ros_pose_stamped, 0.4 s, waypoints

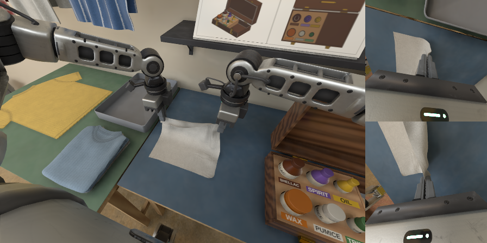R 434 9 138, 0 4 -100, 100 -1 0, 2. L 438 224 110, 0 -6 -100, 100 0 0, 2. Base. Head 20 48. Camera 114 27 496, 63 23 -74, 34 -94 0
right_pose: {position: {x: 0.4339, y: 0.0090, z: 0.1383}, orientation: {x: -0.712, y: -0.702, z: -0.014, w: 0.011}}
right_gripper: {position: 0.0018}
left_pose: {position: {x: 0.4380, y: 0.2241, z: 0.1098}, orientation: {x: 0.708, y: 0.705, z: -0.025, w: 0.021}}
left_gripper: {position: 0.0020}
base: {forward: 0.0000, left: 0.0000, turn_left: 0.000}
head: {pan: 0.349, tilt: 0.836}

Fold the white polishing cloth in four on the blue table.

right_pose: {position: {x: 0.4502, y: 0.0088, z: 0.1214}, orientation: {x: -0.712, y: -0.702, z: -0.015, w: 0.011}}
right_gripper: {position: 0.0000}
left_pose: {position: {x: 0.4536, y: 0.2243, z: 0.0938}, orientation: {x: 0.708, y: 0.705, z: -0.024, w: 0.023}}
left_gripper: {position: 0.0000}
